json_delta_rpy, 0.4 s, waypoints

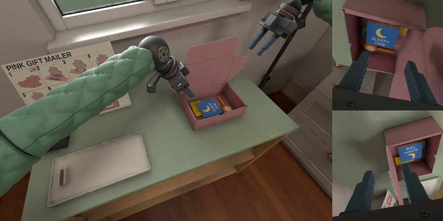R 943 -303 226, -6 50 -87, -100 -5 4, 40. L 857 11 173, 3 -53 -85, 100 7 -1, 53. Base. Camera 482 161 579, 59 -9 -80, -23 -97 -6

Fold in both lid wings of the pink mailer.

{"right": {"position": {"x": -0.5, "y": -0.5, "z": 0.2}}, "left": {"position": {"x": 31.7, "y": 84.1, "z": 51.9}, "rotation": {"roll": 1.6, "pitch": 1.1, "yaw": 0.0}, "grip": 0.36}, "base": {"forward": 0.1, "left": -0.1, "turn_left": 0.0}}
